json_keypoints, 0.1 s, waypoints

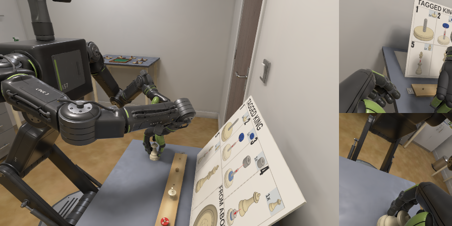R 462 -89 28, 0 1 -100, -91 41 0, 21, tips 15 28 124, 24 64 125, 6 66 125, -10 40 63, -21 40 56. L 447 59 96, 7 -78 -62, -100 -9 0, 42, tips 15 -19 124, 21 -75 125, 4 -75 125, -12 -76 122, -28 -78 109. Base. Camera 627 -681 481, -17 89 -43, 98 20 2
{"right": {"points": [461.8, -90.0, 148.0, 480.4, -97.8, 27.9, 442.7, -81.0, 28.1], "thumb": [14.7, 28.4, 123.8], "index": [24.2, 63.8, 124.9], "middle": [5.9, 65.8, 125.5], "ring": [-9.9, 39.9, 62.6], "little": [-21.0, 39.6, 56.2]}, "left": {"points": [439.4, 153.1, 170.3, 416.7, 56.3, 96.4, 478.0, 61.6, 96.2], "thumb": [15.2, -18.7, 124.3], "index": [21.0, -75.1, 125.3], "middle": [4.1, -75.3, 125.3], "ring": [-12.4, -76.0, 121.8], "little": [-27.7, -77.6, 109.3]}, "base": [0.0, 0.0, 0.000]}

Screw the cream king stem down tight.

{"right": {"points": [461.5, -90.1, 135.9, 471.3, -98.7, 15.8, 451.6, -80.0, 15.9], "thumb": [18.1, 57.6, 112.3], "index": [21.9, 50.0, 120.3], "middle": [5.9, 49.7, 118.3], "ring": [-9.9, 39.9, 60.4], "little": [-20.1, 39.6, 54.7]}, "left": {"points": [439.4, 153.4, 169.2, 417.2, 56.1, 95.8, 478.8, 61.7, 95.8], "thumb": [15.4, -18.2, 124.4], "index": [20.9, -75.6, 125.2], "middle": [4.1, -74.8, 125.2], "ring": [-12.5, -76.7, 121.7], "little": [-27.7, -77.5, 109.3]}, "base": [-0.1, 0.1, 0.000]}
